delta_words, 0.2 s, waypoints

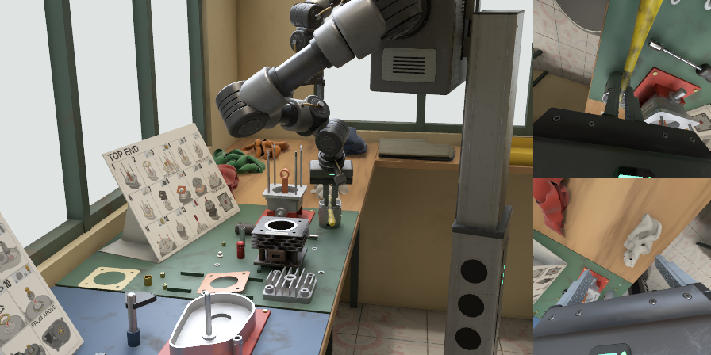R 121 345 1999, 0 100 0, 83 -1 56, 110. L 165 535 1602, 2 94 35, -100 0 6, 11. Base. Camera 1435, 0 28 96, 100 1 0

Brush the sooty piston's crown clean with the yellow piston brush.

R right 1 away 1 tipaway 0 L right 22 down 1 away 22 tipnear 1 close 11 B500500500
